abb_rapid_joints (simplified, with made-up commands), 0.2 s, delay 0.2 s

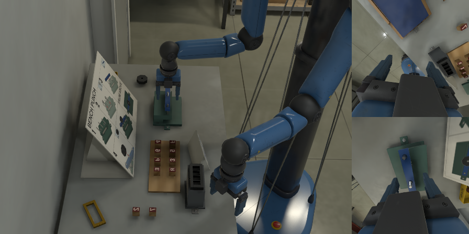R joints 28 -10 103 0 -93 -77, 339 -353 93, 0 0 -100, 75 -66 0, 66. L joints 0 27 75 0 -102 0, 594 215 198, 0 0 -100, 0 -100 0, 94. Torso joints 816. Base. Camera 1353 772 1430, -50 -52 -69, -75 66 4
T_ROB_R: MoveAbsJ [28.1,-10.0,103.1,0.1,-92.9,-76.7], v10, fine, tool0;
T_ROB_R: g_MoveTo 66.2;
T_ROB_L: MoveAbsJ [-0.1,26.7,75.3,0.0,-101.9,0.1], v10, fine, tool0;
T_ROB_L: g_MoveTo 94.0;
Set_torso [815.9];
Set_base [0.0,0.0,0.0];

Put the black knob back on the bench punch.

T_ROB_R: MoveAbsJ [29.2,-10.5,108.4,0.2,-97.7,-77.8], v150, fine, tool0;
